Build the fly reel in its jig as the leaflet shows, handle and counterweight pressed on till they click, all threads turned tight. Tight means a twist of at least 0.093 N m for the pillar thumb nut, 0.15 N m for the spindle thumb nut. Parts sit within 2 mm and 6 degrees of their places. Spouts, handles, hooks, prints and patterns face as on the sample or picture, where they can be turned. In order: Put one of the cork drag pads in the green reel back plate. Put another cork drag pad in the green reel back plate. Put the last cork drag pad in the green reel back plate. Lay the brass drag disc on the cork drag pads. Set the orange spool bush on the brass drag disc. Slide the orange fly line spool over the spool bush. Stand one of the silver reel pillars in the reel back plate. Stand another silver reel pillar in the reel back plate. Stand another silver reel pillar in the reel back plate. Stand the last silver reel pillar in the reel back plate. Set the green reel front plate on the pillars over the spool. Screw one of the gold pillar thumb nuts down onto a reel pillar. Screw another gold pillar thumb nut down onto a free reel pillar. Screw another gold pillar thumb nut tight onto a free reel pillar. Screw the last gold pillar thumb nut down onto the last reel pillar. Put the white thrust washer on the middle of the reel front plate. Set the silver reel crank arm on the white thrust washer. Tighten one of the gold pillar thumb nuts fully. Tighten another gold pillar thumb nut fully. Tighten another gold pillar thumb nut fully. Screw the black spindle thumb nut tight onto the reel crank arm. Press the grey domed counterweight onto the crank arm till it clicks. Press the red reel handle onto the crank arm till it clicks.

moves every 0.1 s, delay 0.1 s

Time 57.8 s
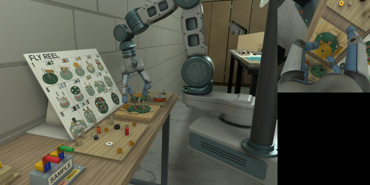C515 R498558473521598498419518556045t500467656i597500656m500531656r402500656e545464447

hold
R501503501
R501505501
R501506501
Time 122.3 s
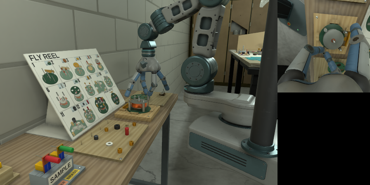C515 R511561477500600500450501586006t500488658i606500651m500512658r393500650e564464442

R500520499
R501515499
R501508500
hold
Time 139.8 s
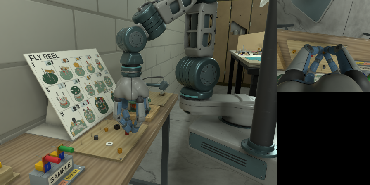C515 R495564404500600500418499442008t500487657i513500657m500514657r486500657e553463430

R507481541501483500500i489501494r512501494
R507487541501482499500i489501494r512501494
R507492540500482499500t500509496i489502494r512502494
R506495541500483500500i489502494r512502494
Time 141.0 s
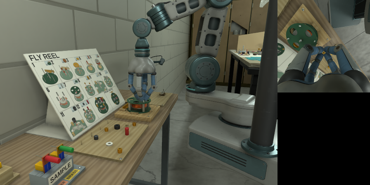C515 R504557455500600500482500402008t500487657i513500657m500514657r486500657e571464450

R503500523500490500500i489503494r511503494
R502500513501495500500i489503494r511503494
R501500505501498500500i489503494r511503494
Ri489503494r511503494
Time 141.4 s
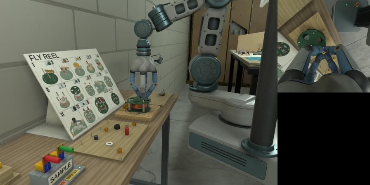C515 R505557462500600500491500400008t500487657i513500657m500514657r486500657e571464452

Ri489503494r511503494
Ri489503495r511503495
R500503500i489503495r511503495
R500507499i490503495r511503495
R500510500i489503495r511503494
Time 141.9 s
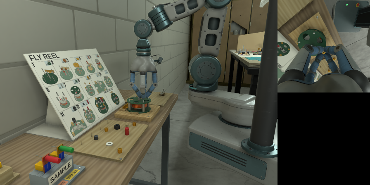C515 R505557462500600500491500400008t500487657i513500657m500514657r486500657e571464452

R500509500i489504495r511503494
R500506500i489504495r511504494
R500503500i489504494r511504494
Ri489504494r511504494
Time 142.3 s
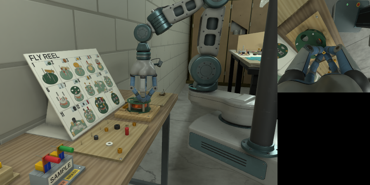C515 R505561462500600500491500400008t500487657i514500658m500514657r486500657e569463452

Ri489504494r511504494
Ri490504494r511504494
R500501500i490504494r511504494
R500503500i490504494r511504494
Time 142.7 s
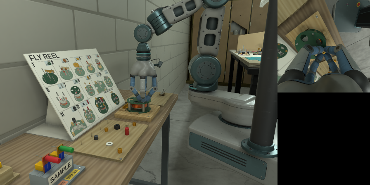C515 R505561462500600500491500400008t500487657i514500657m500514657r486500657e569463452

R500503500i489504494r511504494
Ri490504495r511504494
Ri490504495r511504494
Ri490504495r511505494
Ri489504495r511505495
R500501500500507500500i490504495r511505495
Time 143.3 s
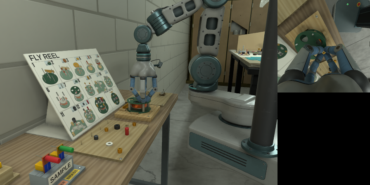C515 R505562462500600500491500400008t500487657i514500657m500514657r487500657e568463452

R500501500500518500500i489504495r511505495
R500501500500532500500i489504495r511505494
R500501500500544500500i489504495r511505494
R500501500500552500500i489504495r511505494
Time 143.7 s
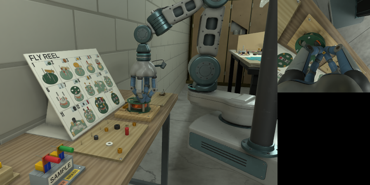C515 R505562462500600500451500413008t500487657i514500657m500514657r487500657e568463450

R500501500500555500500i489504494r511505494e497501486
R500501500500555500500i489504494r511505494
R500501500500555500500i489504494r510505494
R500501500500555500500i490504494r511505494
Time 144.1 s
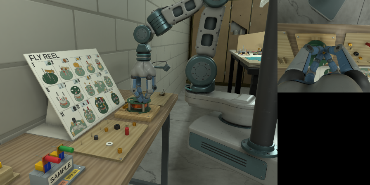C515 R505562462500600500404500474008t500487657i513500657m500514657r487500657e567464444

R500501500500555500500i489504495r511505495
R500501500500555500500i490504495r511505495
R500501500500555500500i490504495r511505495
R500501500499555500500i489504494r511505494
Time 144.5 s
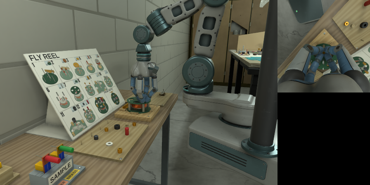C515 R505562462500600500414500550008t500487657i514500657m500514657r486500657e565464439

R500501500499555500500i489504494r511505494
R500501500500555500500i490504495r511505494
R500501500500555500500i490504495r511505495
R500501500500555500500i490504495r511505495
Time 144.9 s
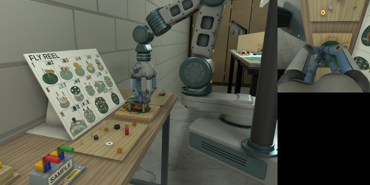C515 R505562462500600500476500597008t500487657i513500657m500514657r487500657e563464433

R500501500500555500500i490504495r511505495
R500501500500555500500i490504495r511505494
R500501500500555500500i490504495r511505494
R500501500500555500500i490504495r511505494
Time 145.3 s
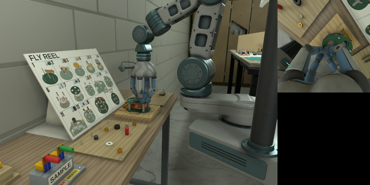C515 R505562462500600500552500585008t500487657i513500657m500514657r487500657e560464428

R500501500500555500500i490504495r511505494
R500501500500555500500i490504495r511505494
R500500500500555499500i490504495r511505495
R501500500500550499500i489504495r511505495
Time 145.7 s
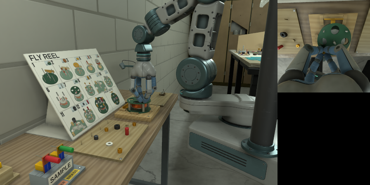C515 R505562462500600500598500522008t500487657i514500657m500514657r487500657e556464423

R501501500500543500500i489504495r511505495
R501501500500530500500i489504495r511505494
R500500500500514500500i489504495r511505494
Ri489504495r511505494
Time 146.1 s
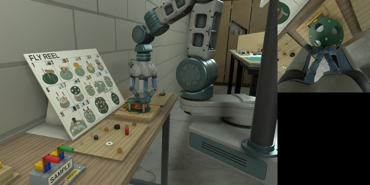C515 R505562462500600500597500477008t500487657i514500658m500514657r487500657e554463421

Ri489504494r511505494
Ri489504494r511505494
R500501500t500504498i494502497m500494497r506502497
Rt500499500i500500501m500499500r500500501
Rt500498500i502500500m500502500r498500500
Rt500496500i504500500m500504500r496500500
Rt500493499i508500499m500507499r493500499
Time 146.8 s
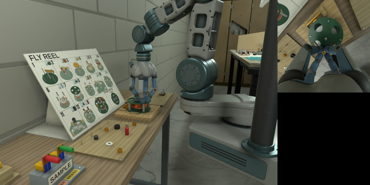C515 R505562462500600500597500478012t500485657i516500658m500516658r484500658e554463421

Rt500493500m500507499r493500499
Rt500496500i504500500m500504500r496500500
hold
R500499500500494500500
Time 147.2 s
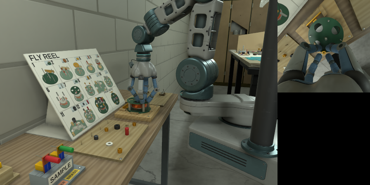C515 R505562462500600500598500478024t500479657i522500658m500522657r478500657e554463421

R500499500500483500500
R500499500500474500500
R500500500500469500500
R500501500500474500500
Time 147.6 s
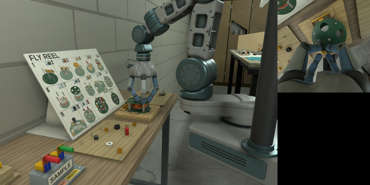C515 R505562462500600500599500511024t500479657i522500658m500522657r478500657e556464422

R500502500500487500500
R501503500
hold
hold
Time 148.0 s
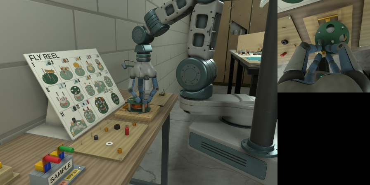C515 R505562462500600500597500523024t500479657i521500657m500522657r478500657e556464423

R500501500
hold
R500500500i501500500
R500499500
R500498500500494500500
R500499500500483500500
R500500501500469500500
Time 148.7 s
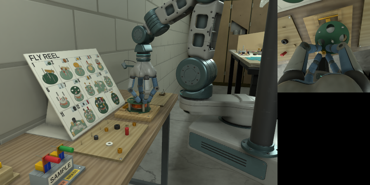C515 R505562462500600500596500529024t500479657i522500657m500522657r478500657e557464423

R500500501500457500500
R501500500500450500500
R500500500499447500500
R500500500499447500500
